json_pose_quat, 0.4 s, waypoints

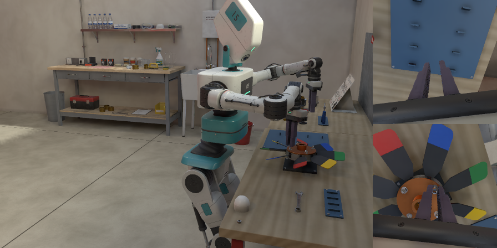R 370 -31 113, -1 -1 -100, -87 49 1, 12. L 410 400 187, 1 0 -100, -39 92 0, 22. Base. Camera 615 -1723 651, -40 88 -26, 91 42 -1
{"right": {"position": [0.370, -0.031, 0.113], "rotation": [0.005, 0.506, -0.863, 0.000], "gripper": 0.012}, "left": {"position": [0.410, 0.400, 0.187], "rotation": [0.004, -0.200, 0.980, -0.002], "gripper": 0.022}, "base": [0.000, 0.000, 0.000]}

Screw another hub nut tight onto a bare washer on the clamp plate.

{"right": {"position": [0.370, -0.031, 0.107], "gripper": 0.000}}
